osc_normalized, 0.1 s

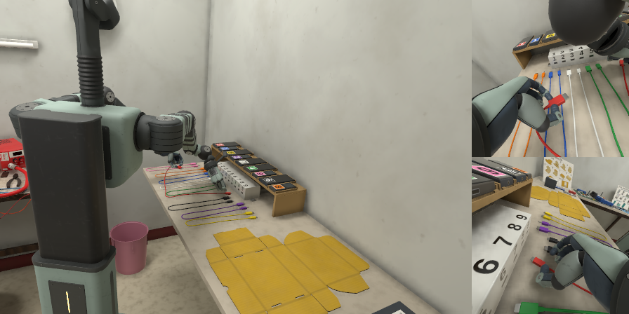R 473 -378 23, 10 -49 -87, -98 -22 1, 13, tips 14 21 90, 14 58 91, 5 37 62, -9 34 55. L 556 -133 73, -26 -44 -86, -87 49 1, 5, tips 15 -27 90, 15 -51 92, 6 -38 53, -8 -36 47. Base. Camera -821 -482 647, 94 5 -33, 8 -99 8

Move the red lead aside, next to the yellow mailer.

[0.005, -0.010, -0.012, 0.000, 0.000, 0.000, 0.67, 0.000, 0.000, 0.000, 0.000, 0.000, 0.000, 0.000, 0.000, 0.000, 0.000, 0.000, 0.000, 0.000, 0.000, 0.000, 0.000, 0.000, 0.000, 1.00, 0.000, 0.000, 0.000, 0.000, 0.000, 0.000, 0.000, 0.000, 0.000, 0.000, 0.000, 0.000, 0.000, 0.000, 0.000]
